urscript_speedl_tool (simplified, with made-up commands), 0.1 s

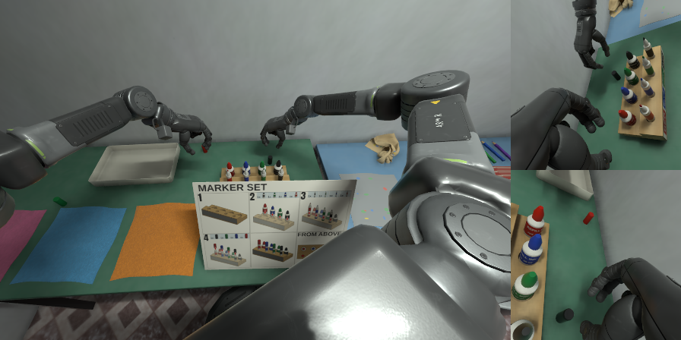R 68 563 571, 1 100 -1, -89 1 45, 32, tips 14 23 124, 24 70 125, 6 70 126, -10 40 66, -22 39 60. L -181 455 443, 0 100 0, -79 0 -62, 30, tips 15 -24 124, 24 -70 126, 7 -69 126, -10 -40 66, -21 -39 59. Base. Head -30 52. Camera 679, 0 79 61, 100 0 0

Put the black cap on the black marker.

right: speedl(in_tool([-0.004, 0.006, 0.014, -0.01, -0.03, -0.07]), a=5)
right: rq_move(171)
right: set_thumb([0.000, 0.000, 0.000])
right: set_index([0.000, 0.000, 0.000])
right: set_middle([0.000, 0.000, 0.000])
right: set_ring([0.000, 0.000, 0.000])
right: set_little([0.000, 0.000, 0.000])
left: speedl(in_tool([0.000, 0.000, 0.000, 0.00, 0.00, 0.00]), a=5)
left: rq_move(174)
left: set_thumb([0.000, 0.000, 0.000])
left: set_index([0.000, 0.000, 0.000])
left: set_middle([0.000, 0.000, 0.000])
left: set_ring([0.000, 0.000, 0.000])
left: set_little([0.000, 0.000, 0.000])
set_base([0.000, 0.000, 0.00])
set_head([0.00, 0.00])
